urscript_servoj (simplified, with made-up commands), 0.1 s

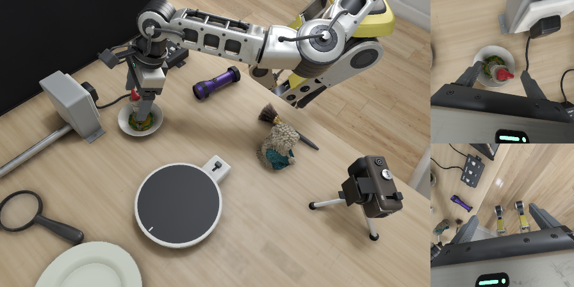R joints 121 8 -96 75 -60 96 -113, 431 13 346, 0 0 -100, 0 -100 0, 110. L joints 60 47 -56 69 55 -76 37, 591 392 68, 32 12 -94, 34 -94 0, 85. Torso joints 346. Camera 474 828 604, -10 -51 -86, -100 6 8
right: servoj([2.1188, 0.1386, -1.6795, 1.3118, -1.0388, 1.6826, -1.9686])
right: rq_move(0)
left: servoj([1.0386, 0.8170, -0.9729, 1.2084, 0.9634, -1.3344, 0.6433])
left: rq_move(57)
set_torso([0.346])

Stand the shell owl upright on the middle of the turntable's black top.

left: servoj([1.0381, 0.8162, -0.9732, 1.2081, 0.9615, -1.3347, 0.6471])
left: rq_move(42)
